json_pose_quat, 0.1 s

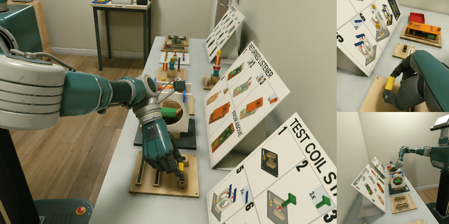R 544 -288 66, 52 -7 -85, -13 -99 0, 14, tips 15 27 124, 15 66 125, 6 44 69, -10 40 61, -21 39 55. Base. Camera 460 -763 526, 8 85 -52, 100 -7 4
{"arm": {"position": [0.544, -0.288, 0.066], "rotation": [0.017, 0.960, -0.062, 0.272], "gripper": 0.014, "thumb": [0.015, 0.027, 0.124], "index": [0.015, 0.066, 0.125], "middle": [0.006, 0.044, 0.069], "ring": [-0.010, 0.040, 0.061], "little": [-0.021, 0.039, 0.055]}, "base": [0.000, 0.000, 0.000]}

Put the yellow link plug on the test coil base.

{"arm": {"position": [0.516, -0.267, 0.079], "rotation": [0.018, 0.960, -0.062, 0.272], "gripper": 0.000, "thumb": [0.016, 0.039, 0.121], "index": [0.017, 0.054, 0.122], "middle": [0.006, 0.044, 0.067], "ring": [-0.010, 0.040, 0.058], "little": [-0.021, 0.039, 0.053]}}
